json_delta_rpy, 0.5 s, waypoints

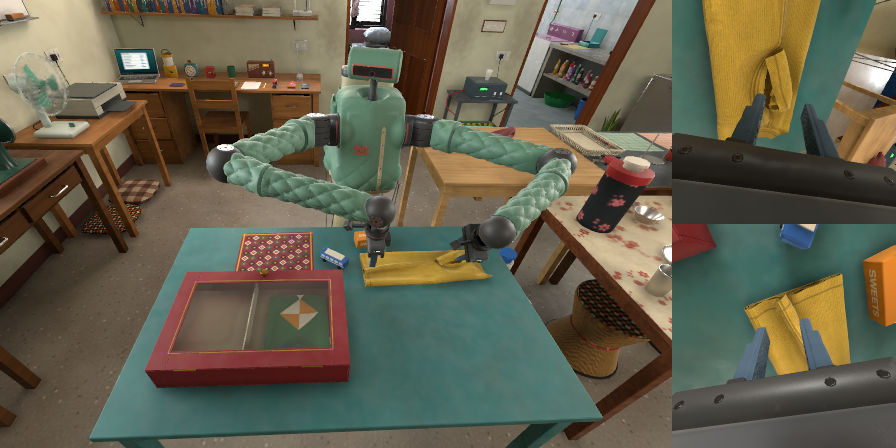R 726 -65 90, -13 2 -99, -99 5 13, 36. L 708 228 99, -53 -6 -84, -85 3 53, 42. Base. Camera 1438 -239 813, -77 6 -63, 5 100 3

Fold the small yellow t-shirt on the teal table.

{"right": {"position": {"x": 7.2, "y": -4.9, "z": -24.8}, "rotation": {"roll": 0.6, "pitch": 12.6, "yaw": -5.0}, "grip": 0.29}, "left": {"position": {"x": -14.9, "y": 7.5, "z": -31.9}, "rotation": {"roll": 3.9, "pitch": 6.8, "yaw": 19.1}, "grip": 0.32}, "base": {"forward": 0.1, "left": 0.2, "turn_left": 0.0}}
